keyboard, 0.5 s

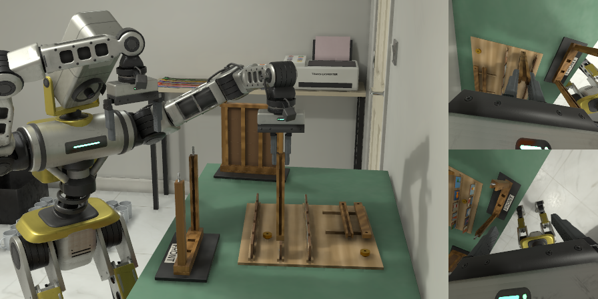R -216 391 1400, 0 100 0, -81 0 -58, 110. L 132 474 1421, 1 100 -2, -100 1 10, 19. Base. Camera 762, 0 30 95, 100 1 0

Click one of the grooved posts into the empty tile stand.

L> a105 f8 w39 k1 e1 x9
